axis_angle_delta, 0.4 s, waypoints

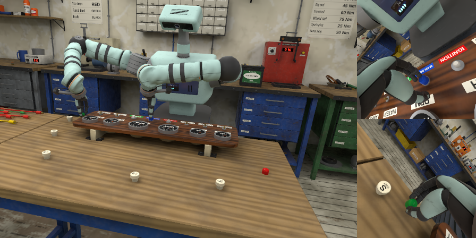R 307 -436 40, -1 0 -100, -99 -17 1, 14, tips 13 26 104, 20 52 105, 5 52 105. L 356 -78 93, 0 0 -100, 95 33 0, 32, tips 13 -17 104, 19 -63 106, 6 -62 105. Base. Camera 1295 215 390, -94 -17 -30, -20 98 6

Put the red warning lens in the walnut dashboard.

right position: 0.1 2.3 3.8; rotation: 0.55 -0.83 0.00 0.8; gripper: 0.0; thumb: 0.1 1.3 -0.4; index: -0.1 -0.7 -0.2; middle: 0.0 -0.7 -0.3
left position: 0.9 2.3 1.2; rotation: 0.04 -0.11 -0.99 2.7; gripper: 3.5; thumb: 0.0 0.2 0.0; index: 0.0 0.0 0.0; middle: 0.0 -0.2 0.1
base: 0.0 0.0 0.0
